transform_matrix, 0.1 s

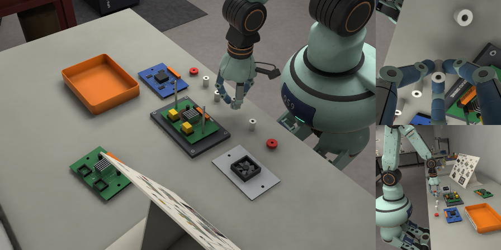R 273 4 52, 1 0 -100, 99 11 1, 12, tips 0 -14 146, 12 7 147, -13 7 146. Base. Camera 751 629 732, -34 -63 -70, -88 48 0
matrix: -0.109 0.994 0.007 0.273 0.994 0.109 0.002 0.004 0.001 0.007 -1.000 0.052; gripper: 0.012; thumb: 0.000 -0.014 0.146; index: 0.012 0.007 0.147; middle: -0.013 0.007 0.146
base: 0.000 0.000 0.000

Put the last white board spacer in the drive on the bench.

matrix: -0.124 0.992 0.008 0.270 0.992 0.124 -0.001 0.003 -0.002 0.008 -1.000 0.028; gripper: 0.000; thumb: 0.000 -0.006 0.142; index: 0.002 0.000 0.141; middle: -0.002 0.001 0.141
